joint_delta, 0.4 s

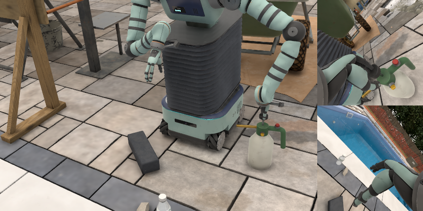R joints 53 13 -45 123 48 -144 112, 483 1 588, 0 0 -100, 100 0 0, 81, tips 13 -10 103, 18 89 104, 3 90 105. L joints 21 73 -58 91 -112 67 13, 199 428 324, -1 0 -100, 95 32 -1, 37, tips 12 -15 104, 18 -63 106, 4 -64 106. Torso joints 19. Camera 1675 828 1301, -70 -49 -52, -53 85 -8

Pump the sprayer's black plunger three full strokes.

R500501500500500501500500t500500500i500500500m500500500 L491522507532501494515499t500499500i500500500m500501500
